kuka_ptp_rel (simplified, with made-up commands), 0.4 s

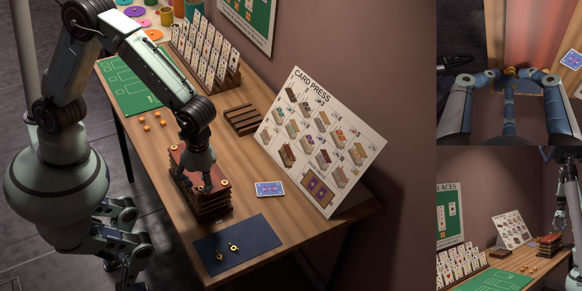R joints 57 16 103 10 56 -37, 247 -386 168, 0 0 -100, 90 -43 0, 36, tips 0 -26 147, 22 13 146, -22 13 147. Torso joints 228. Base. Camera -50 -1092 1079, 32 63 -71, 89 -45 0

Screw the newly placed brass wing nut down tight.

PTP_REL {A1 -4.31, A2 0.67, A3 -1.90, A4 -0.35, A5 0.70, A6 -22.37}
GRIP(35.8)
